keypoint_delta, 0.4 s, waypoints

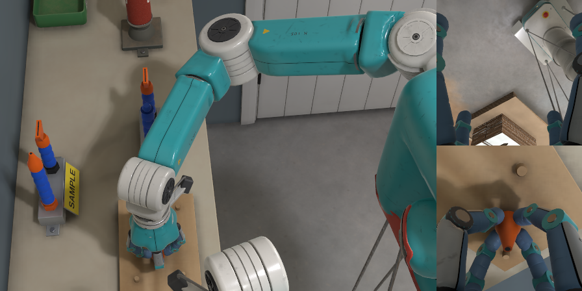R -105 1080 558, 1 100 0, 16 -1 -99, 17, tips 0 -16 123, 14 0 122, 0 15 122, -17 0 122. L 27 858 304, 0 100 0, -25 0 97, 126, tips 0 73 123, 73 0 123, 0 -73 123, -73 0 123. Base. Camera 1965, 0 81 59, 100 0 0

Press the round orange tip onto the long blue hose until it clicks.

R495434544502500485497501516t500529478i462500465m500462465r539500466 L500500500501500500501500500 B500500500
